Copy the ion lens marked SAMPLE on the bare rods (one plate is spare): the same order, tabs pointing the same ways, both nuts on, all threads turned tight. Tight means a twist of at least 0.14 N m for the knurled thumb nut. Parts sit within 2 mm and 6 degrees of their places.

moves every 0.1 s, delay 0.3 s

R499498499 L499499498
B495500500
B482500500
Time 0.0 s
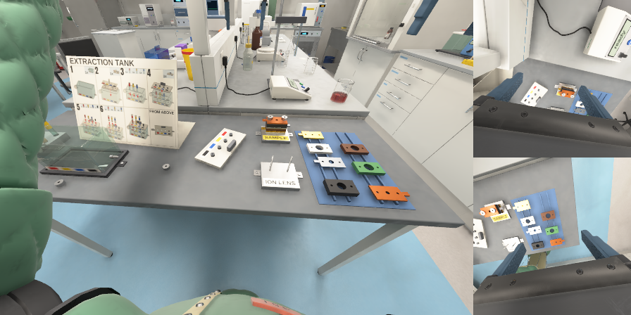C544 R612517358500600500600500492110e663475242 L508521436500600500600500492110e417484348

L498497497 B466500500
B457500500
B457499501
B467499502
R500504507 B483500500
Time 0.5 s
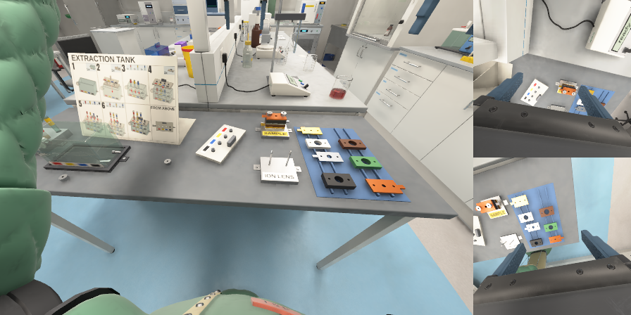C544 R612516356500600500600500492110e664475242 L508520434500600500600500491110e416483349

hold
hold
hold
hold
hold
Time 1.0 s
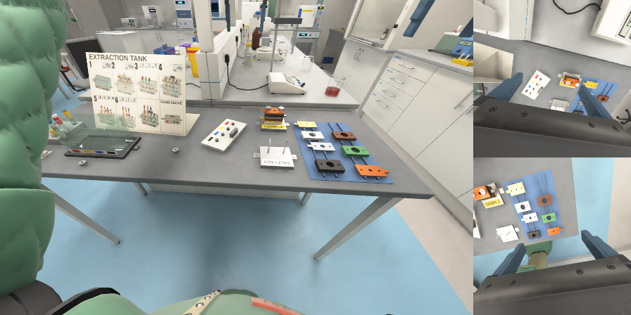C544 R612518359500600499600500492110e663475243 L508523437500600499600500492110e418485348

hold
hold
hold
hold
hold
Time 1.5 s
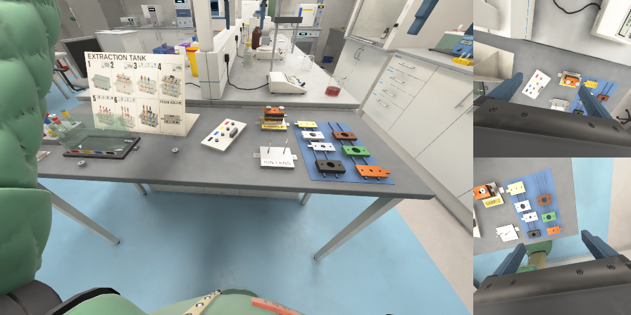C544 R612517358500600500600500492110e663475243 L508521436500600500600500491110e418484349

R492506500500508500460
R485517504500517500460
R478528510500525500460 L499500499
R474534514500530499473
R472538514500534500500
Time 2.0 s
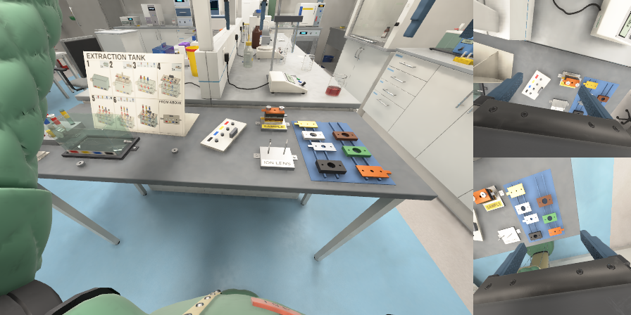C544 R608522360500600500597500476074e662473244 L508521436500600500600500492110e417484348

R471538513501535500500e481489530
R470539513501536500500e493505538
R471538514501536500500e497512543
R471540514501536500500e498516545
R469540514501537500500e497518546
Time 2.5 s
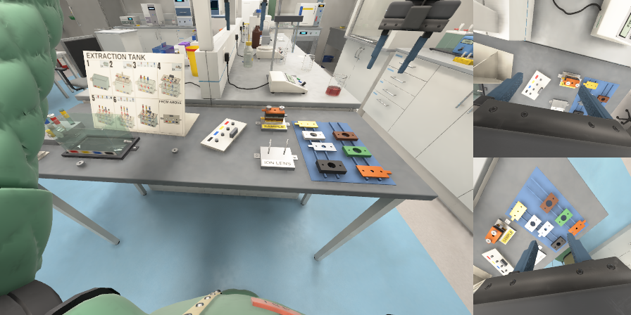C544 R594542368500600500565499424058e654467255 L508521436500600500600500492110e418484348

R471539513501535501500e497520545
R472541513501533501500e494518545
R477543510500527500500e498524543
R482545507500521500500e498524539
R489546504501513501500e504531533
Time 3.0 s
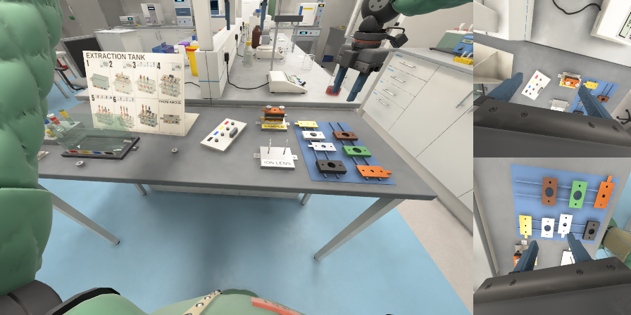C544 R581562375500600500513500401058e652474274 L508521436500600500600500492110e417484348

R494542502501506500500e506530528
R498535499
R499523499501501500500
R498511499
R499502499
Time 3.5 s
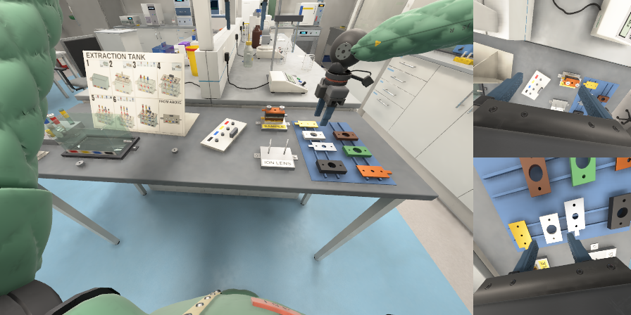C544 R576586377500600500492500400058e654486287 L508521436500600500600500492110e417484347

hold
hold
hold
hold
R498497498
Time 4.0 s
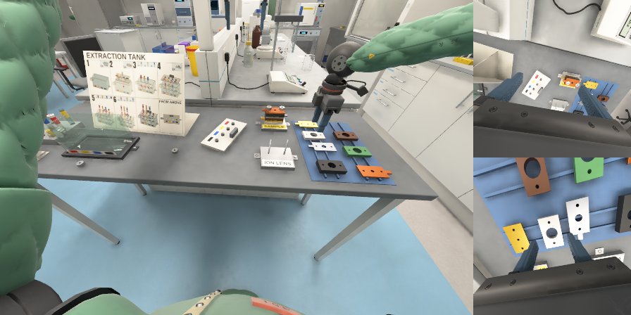C544 R576588377500600500491500400058e655487288 L508521436500600500600500492110e418484348

hold
R498497498
hold
hold
R500506500
R500514500
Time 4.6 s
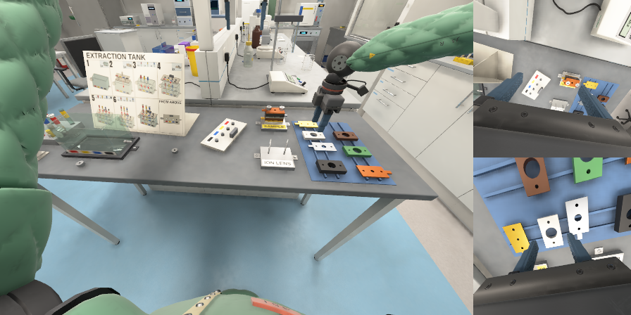C544 R576588377500600500491500400058e655487288 L508521436500600500600500492110e418484348

R500519500
R499519500
R499517499
R499512499
R499505499
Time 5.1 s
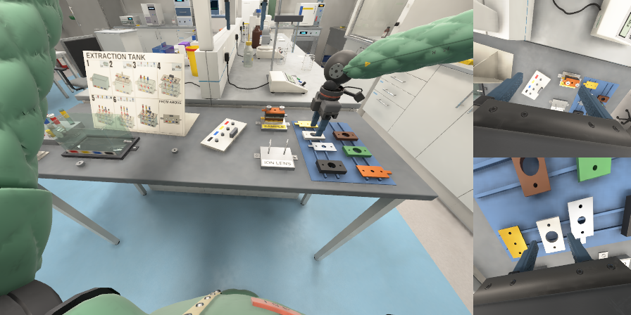C544 R576596377500600500491500400058e654489291 L508521436500600500600500492110e418484348

R499501499
hold
hold
R499498499500500500478
hold
hold
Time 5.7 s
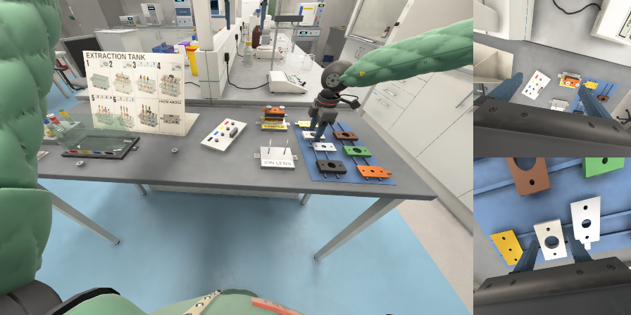C544 R576599377500600500491500400058e654490292 L508521436500600500600500492110e417484348

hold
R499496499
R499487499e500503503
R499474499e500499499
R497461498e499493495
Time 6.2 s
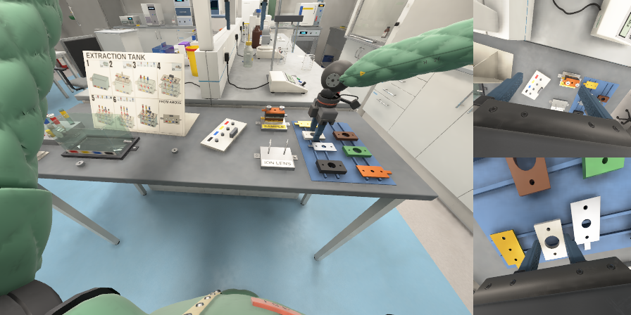C544 R576599377500600500491500400045e654490292 L508521436500600500600500492110e418484348

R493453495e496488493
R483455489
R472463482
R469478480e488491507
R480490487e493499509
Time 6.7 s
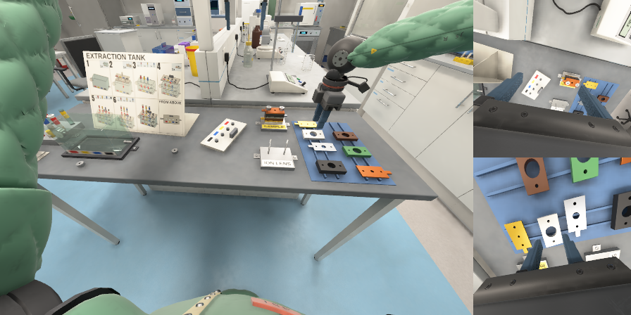C544 R573581375500600501491501400036e654484286 L508521436500600500600500492110e417484348

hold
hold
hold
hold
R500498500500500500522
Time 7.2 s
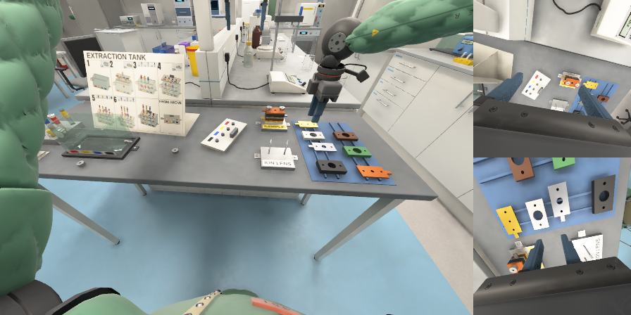C544 R565576370500600500491500400036e651481286 L509521436500600500600500492110e418484348

R508500506
R518504512500501500500
R523515515
R522525514 L500499499
R513527509
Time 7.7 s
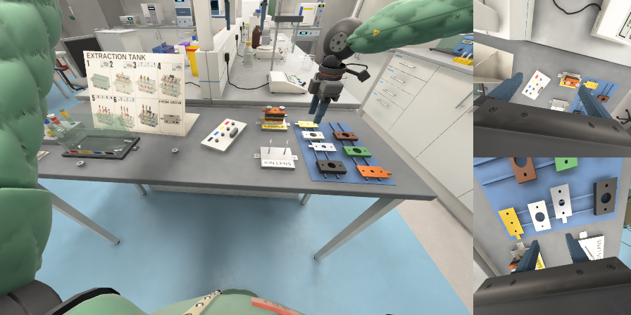C544 R569577373500600500491500400058e653483286 L508521436500600500600500492110e418484348

R505523504
R500512500
hold
hold
R499499499
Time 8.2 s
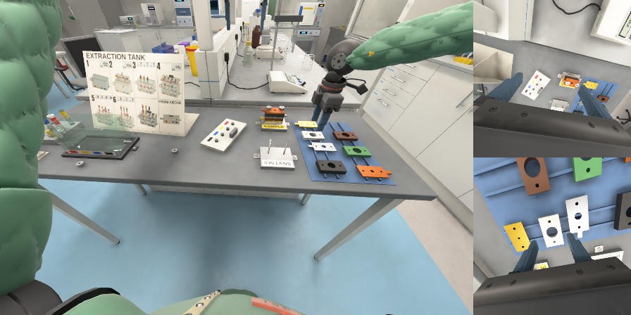C544 R576589377500600500491500400058e655487289 L508521436500600500600500492110e417484348

hold
hold
hold
R498498499
hold
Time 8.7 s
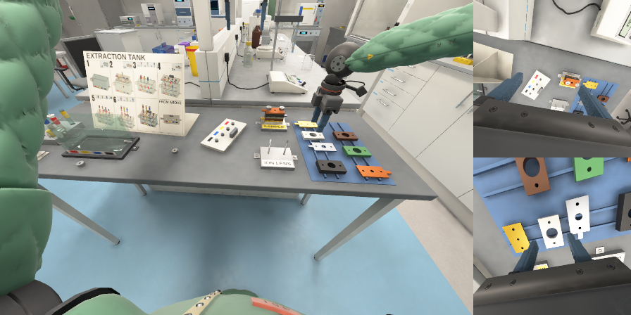C544 R576589377500600500491500400058e654487289 L508521436500600500600500492110e418484348

hold
hold
R500507500500501500500e499509511
R500514499e499511513
R500519499e498511514
R499518499e497510514
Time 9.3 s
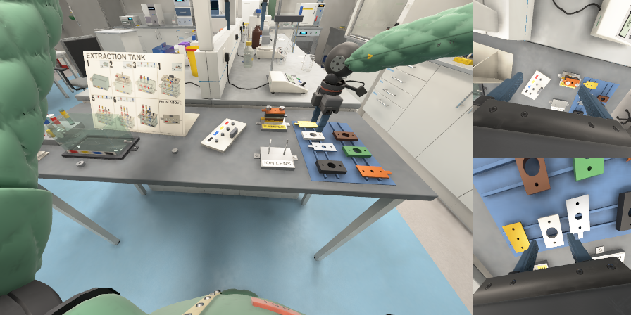C544 R575590378500600500490500400058e655488290 L508521436500600500600500492110e418484348

R499516499
R499511499
R500505499
hold
R499499499
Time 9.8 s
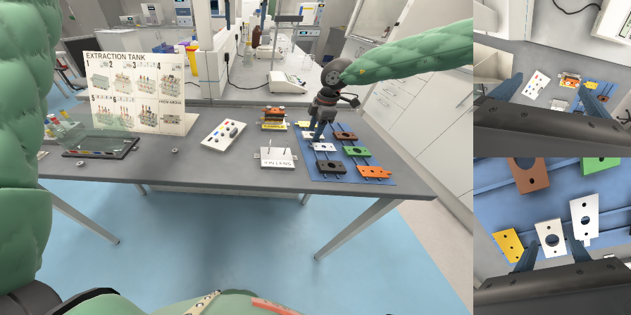C544 R576599377500600500490500401058e655491293 L508521436500600500600500492110e418484348

hold
R499499499500500500478
hold
R499498499
hold
R499496499
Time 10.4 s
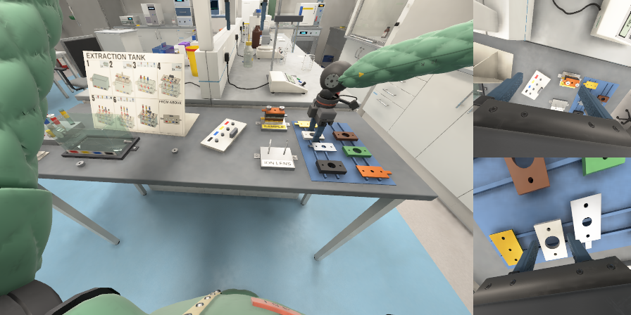C544 R576600377500600500490500401046e655492293 L508521436500600500600500492110e418484348

R499486499
R499474499
R497461498
R493454495
R483455489e493487496
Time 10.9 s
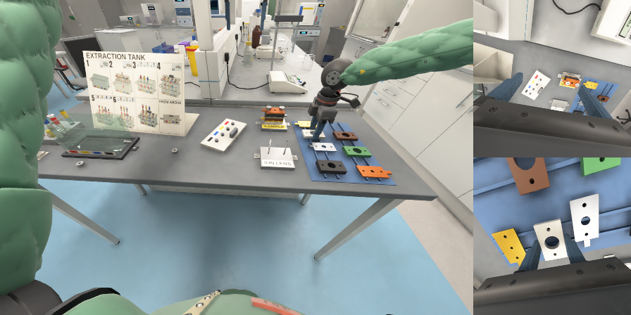C544 R576593377500600500490500401045e655490291 L508521436500600500600500492110e417484348

R473463482
R463477476e486489507
R457489473e490501516
R455496470499499500500e489504520
R456498471e485500520
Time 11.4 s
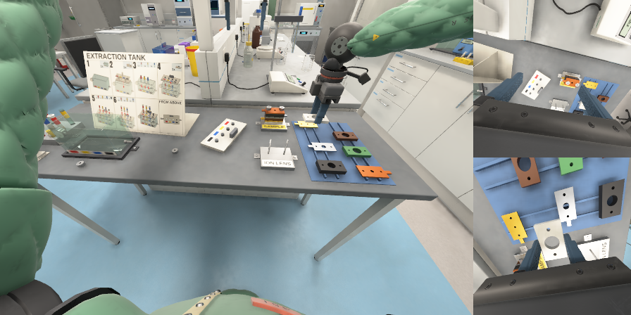C544 R563576370500600500490500401045e651481287 L508521436500600500600500492110e418484348

R457498471e487506523
R459498473e487506523
R468499479e487502519
R477499485500499500500
R488498491
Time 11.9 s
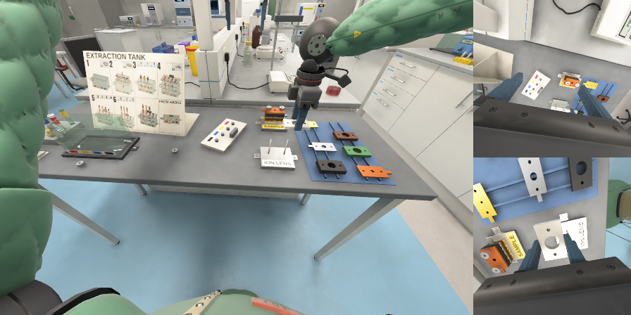C544 R544575357501600500491500400045e646481294 L509521436500600500600500492110e418484348

R495498496
hold
hold
R492502495
R486506491
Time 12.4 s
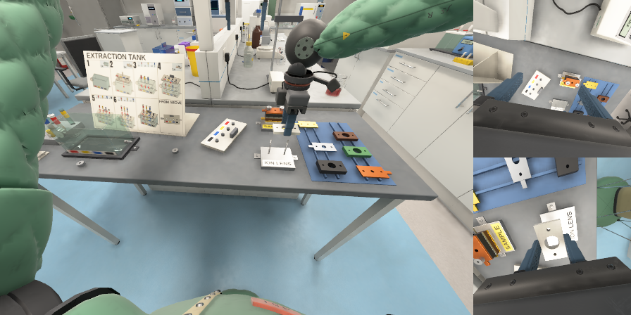C544 R538576353500600500491500400045e643480297 L509521436500600500600500492110e418484348

R488510493
R493513496
R498509498500500501500
hold
hold
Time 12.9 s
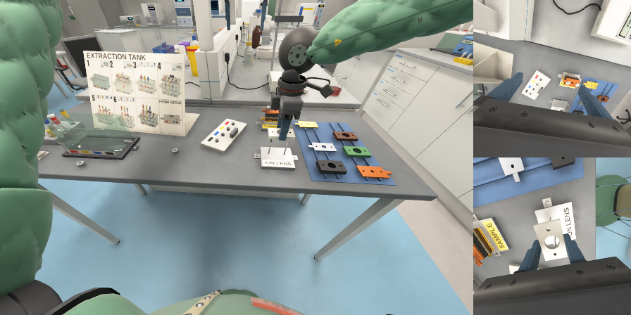C544 R534580351501600500491500400045e639479300 L509521436500600500600500492110e418484348

hold
hold
hold
R499499499
R499500499
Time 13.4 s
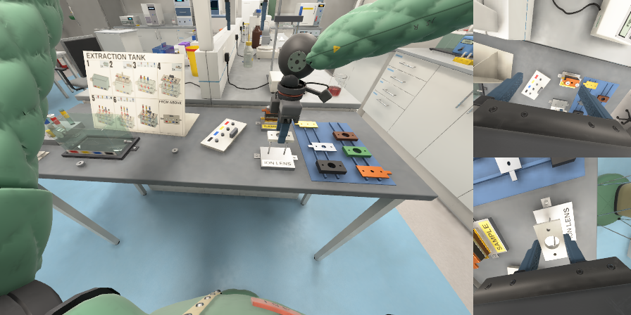C544 R534581351500600500491500400045e640479300 L509521436500600500600500492110e418484348

R499502498
R499503498
R499504499
R499504499e499508509
R499504499e499508509
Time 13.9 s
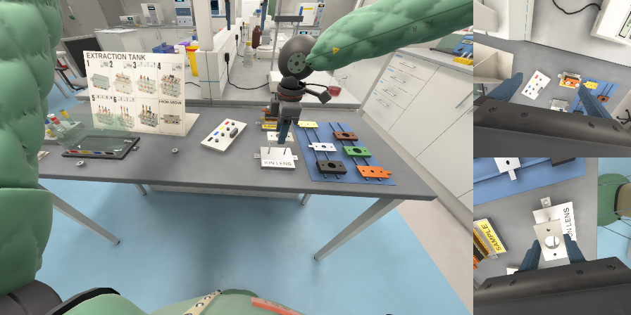C544 R534582351500600500491500400045e639480300 L509521436500600500600500492110e418484348

R499504499e498507508
R499504499e497506508
R499504499e498506508
R499504499e498506508
R499505499
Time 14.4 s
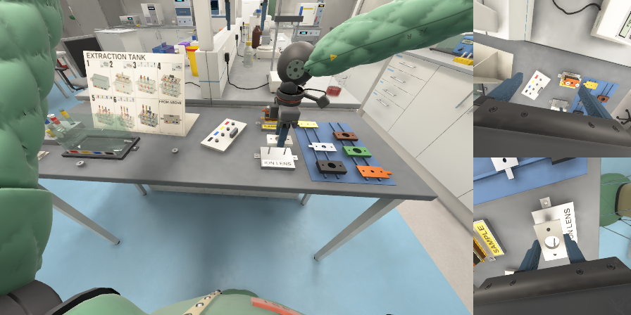C544 R534585351500600500491500400045e639481302 L509521436500600500600500492110e418484348

R499505499
R499504499
R499504499
R499505499
R499505499
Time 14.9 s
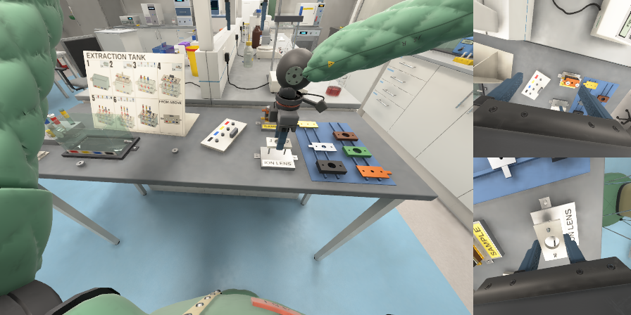C544 R534588351500600500491500400045e639482303 L509521436500600500600500492110e418484348

R499504499
R499504499
R499504499
R499504499
R499504499
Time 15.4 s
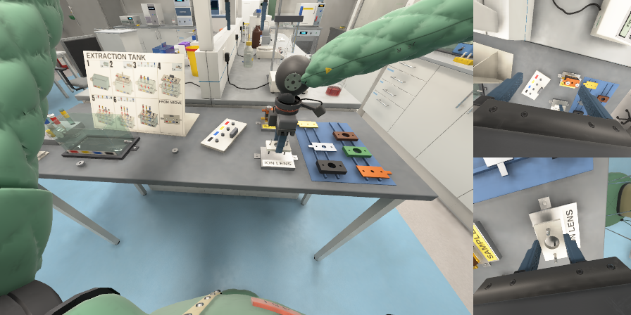C544 R534592351500600500491500400045e638483304 L509521436500600500600500492110e418484348

R499504499
R499504499
R499504499
R499505499
R499505499
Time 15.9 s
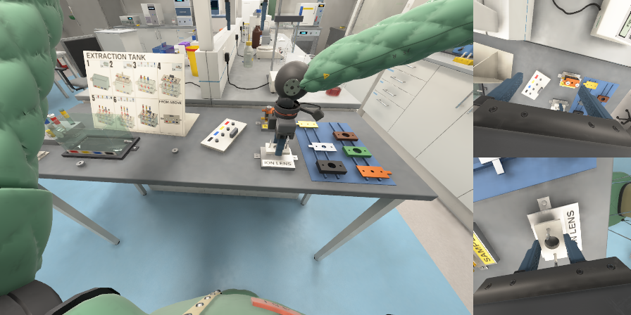C544 R534594351500600500491500400045e638484306 L509521436500600500600500492110e418484348

R499505499e499509509
R499504499e500509508
R499504499
R499502499
hold
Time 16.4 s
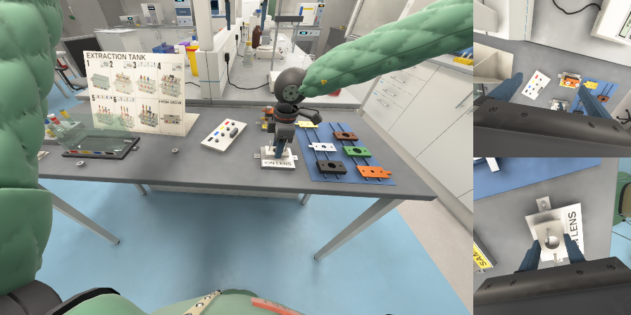C544 R534598351500600500491500400045e638485307 L509521436500600500600500492110e418484348

R499499499
hold
hold
R499499499500500500513
hold
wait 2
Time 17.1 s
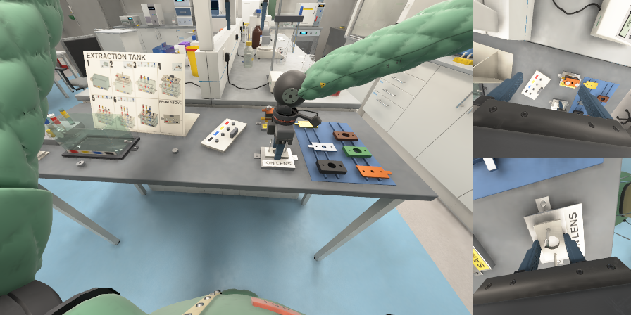C544 R534599351500600500491500400045e638485308 L509521436500600500600500492110e418484348

R499492499
R499479499
R499464500
R499452499e505490486
R506453507e510496486
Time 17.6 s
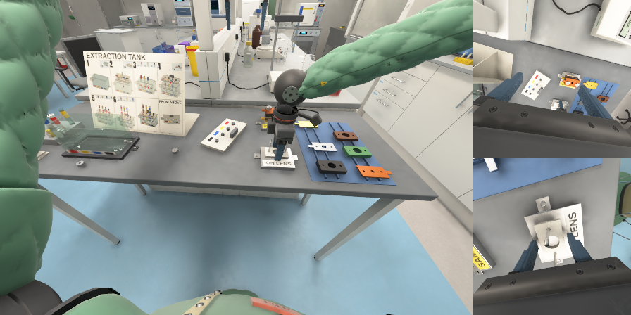C544 R534595351500600500491500400058e638484306 L509521436500600500600500492110e418484348

R519465521e514505490
R530480534e516513495
R536492540e515517500
R538498542e513519503
R538499543e510518505
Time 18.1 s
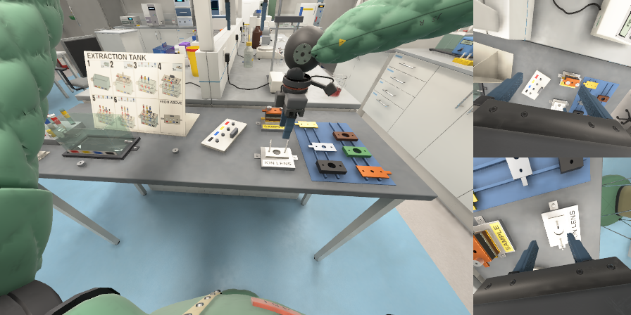C544 R543577361499600500491500400058e644482298 L509521436500600500600500492110e418484348

R537498541e508517506
R537498541e506516508
R537499541e504516510
R537501542e502516512
R534510537e500517515
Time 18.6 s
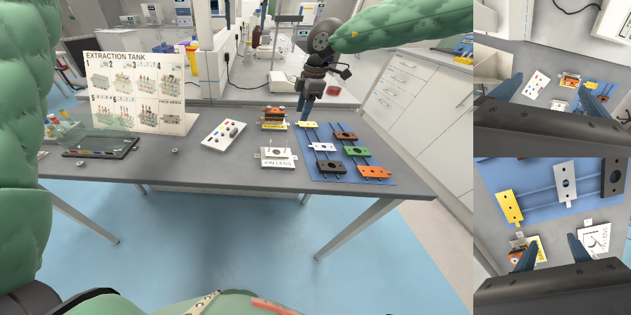C544 R561576381499600499492499400058e651490297 L508521436500600500600500492110e418484348

R528522531e499519517
R518529521e498519518
R507528509e497516516
R501519501e496511513
R499508499e497508509
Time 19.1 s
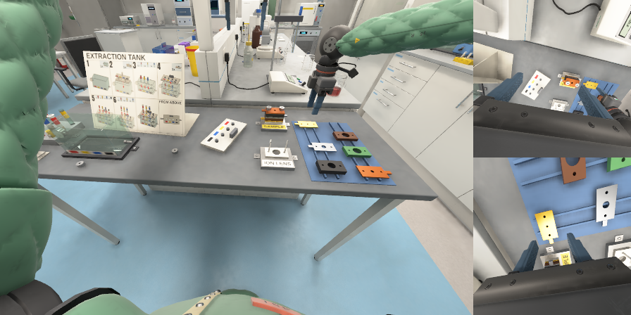C544 R577584398499600499491499400058e653497301 L508521436500600500600500492110e417484347

hold
hold
R499499499
R499505499
R499515499
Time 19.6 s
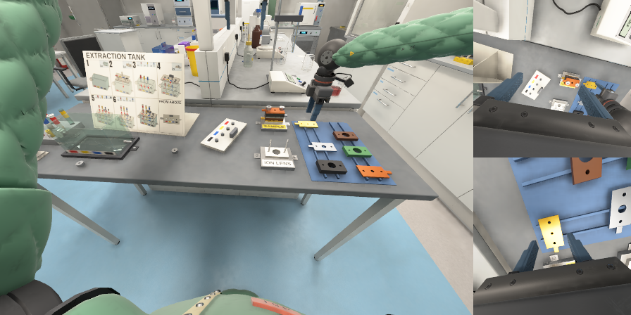C544 R578590399500600500491500400058e653499302 L508521435500600500600500492110e417484347

R499522499
R499522499
R499515499
R500506499
hold
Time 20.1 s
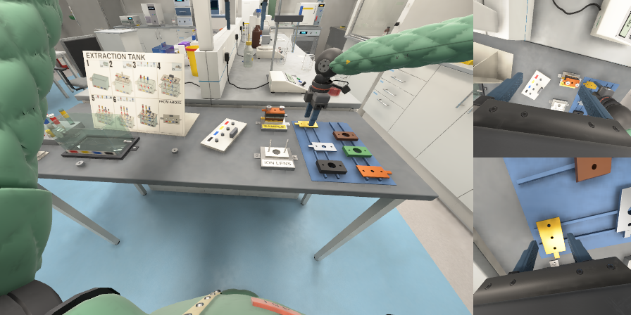C544 R578599399500600500491500400058e653502304 L508521436500600500600500492110e418484347

R499498499
hold
hold
R499498499500500500478
hold
R499498499
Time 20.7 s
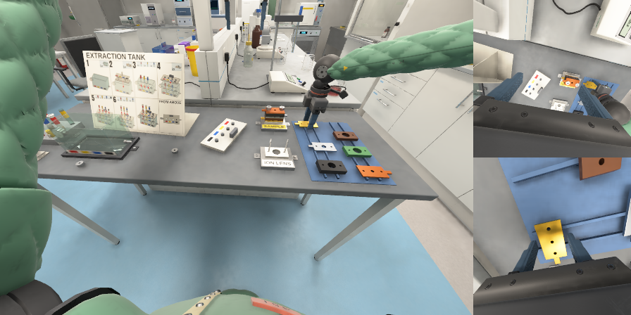C544 R578600399500600500491500400058e653502305 L508521436500600500600500492110e418484347

hold
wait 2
R499496499
R499486499e498502504
R499473499e498497501
R499459498e497491497
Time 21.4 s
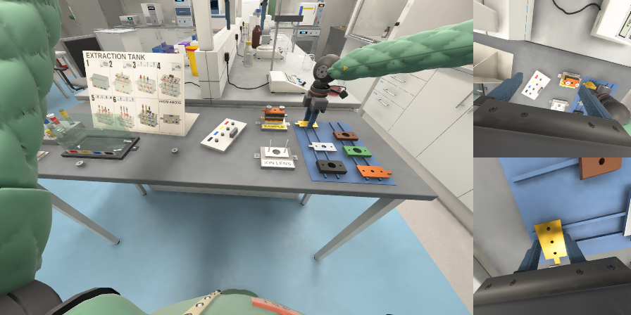C544 R578599399500600500491500400046e653502305 L508521436500600500600500492110e417484347

R496450496e495486495
R487451486e494485495
R478458476500500499500e494484495
R469475466e494487497
R464489461e493490500
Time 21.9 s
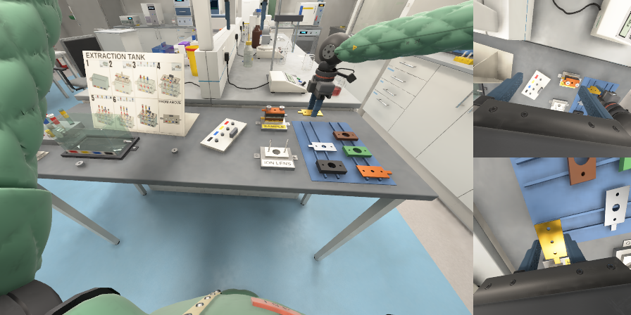C544 R575579395500600500491500400046e653496299 L508521435500600500600500492110e417484347

R462497458e492491502
R463499458e490491504
R463498458e489491505
R462498458e488491506
R462498458
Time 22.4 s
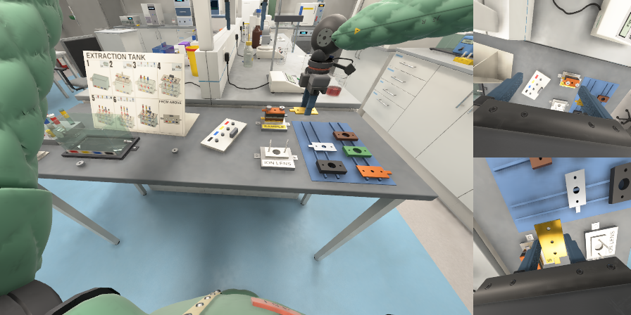C544 R557575376501600500491500400046e650488296 L508521436500600500600500492110e418484348

R462499458
R464501460
R468504465e484494512
R478511476
R490516489
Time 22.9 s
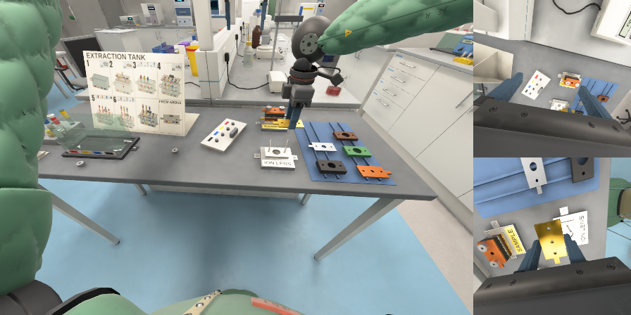C544 R538576355501600500491500400046e643480297 L509521436500600500600500492110e418484348

R497513496
hold
hold
hold
hold
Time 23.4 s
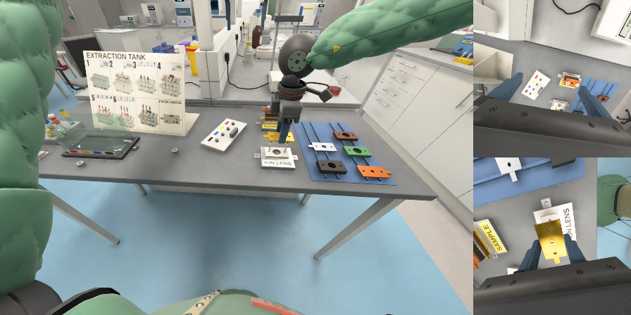C544 R534581351500600500491500400046e640479300 L509521436500600500600500492110e418484348

hold
R499499500
R499500500
R498501499
R498503498
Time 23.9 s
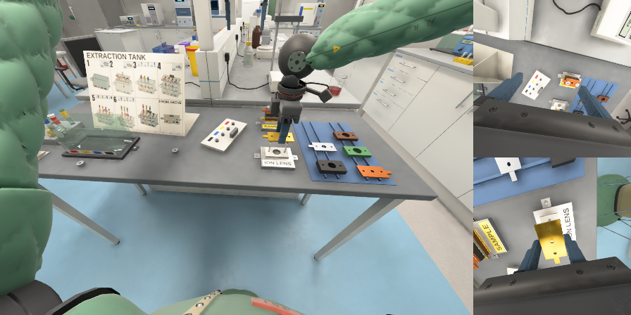C544 R534581351500600500491500400046e640479300 L509521436500600500600500492110e418484348

R499504498
R499504499
R499504499
R499504499
R499504499
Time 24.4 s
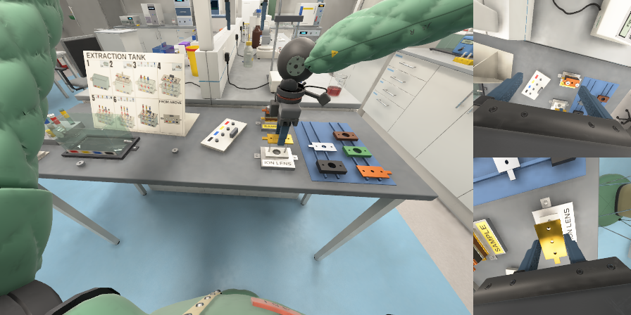C544 R534583351500600500491500400046e639480301 L509521436500600500600500492110e418484348

R499504499
R499504499
R499504499
R499504499
R499504499
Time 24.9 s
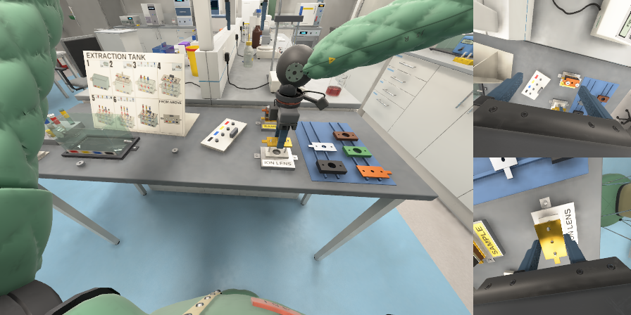C544 R534587351500600500491500400046e639481302 L509521436500600500600500492110e418484348

R499504499e500509509
R499504499
R499504499
R499504499
R499504499
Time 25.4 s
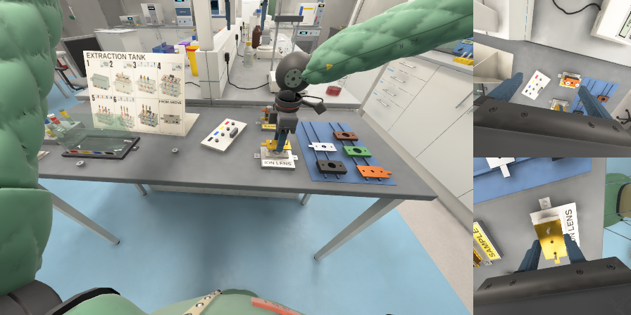C544 R534590351500600500491500400046e639482304 L509521436500600500600500492110e418484348

R499504499
R499504499
R499504499
R499504499
R499505499
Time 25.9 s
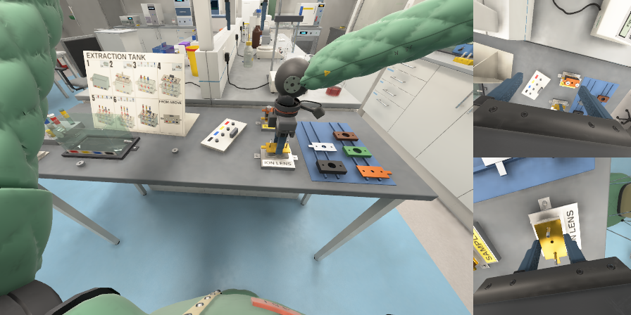C544 R534593351500600500491500400046e638483305 L509521436500600500600500492110e418484348

R499505499
R499504499
R499503499
hold
hold
